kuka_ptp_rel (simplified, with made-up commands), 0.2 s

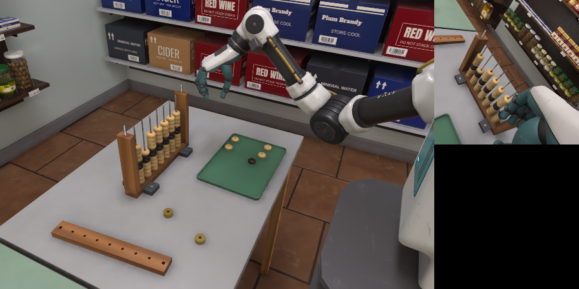R joints 40 27 97 47 -100 -19, 555 -323 235, 0 0 -100, 85 52 0, 31, tips 15 24 125, 21 70 126, 4 70 125, -13 70 121, -28 72 110. Torso joints 370. Base. Camera 166 441 650, 36 -74 -57, -88 -46 4

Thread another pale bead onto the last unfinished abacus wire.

PTP_REL {A1 -8.45, A2 7.56, A3 3.81, A4 7.56, A5 6.40, A6 -0.50}
